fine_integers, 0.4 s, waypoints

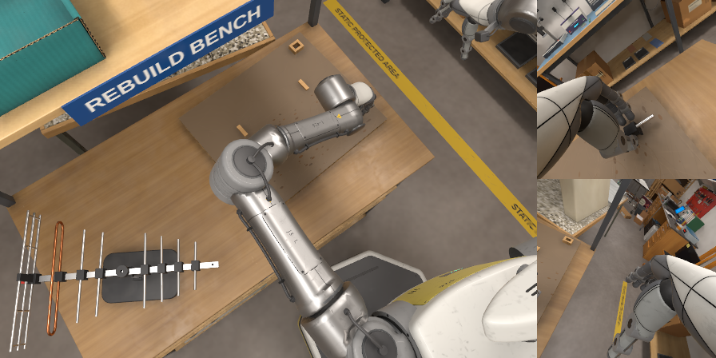R 632 -298 275, 0 0 -100, 100 0 0, 104, tips 9 -10 133, 25 112 135, 7 113 135, -11 113 131. L 619 -87 49, 0 0 -100, -23 97 0, 24, tips 15 -30 134, 26 -71 135, 6 -71 135, -11 -43 71. Base. Camera 231 357 1098, 28 -12 -95, -39 -92 0
63208,-29820,27512,-22204,-22200,15,10370,876,-996,13308,2489,11224,13492,652,11268,13535,-1138,11308,13135,61948,-8716,4903,3677,-31173,63,2439,1520,-3007,13397,2572,-7064,13535,649,-7067,13522,-1059,-4349,7140,0,0,0

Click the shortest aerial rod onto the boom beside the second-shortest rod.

63218,-29812,27511,-22208,-22204,35,10370,877,-993,13308,2491,11221,13493,654,11266,13535,-1140,11305,13136,61944,-8779,4728,3676,-31182,66,1594,1620,-3407,13397,2572,-6564,13535,649,-6568,13522,-1060,-4323,7073,0,2,0
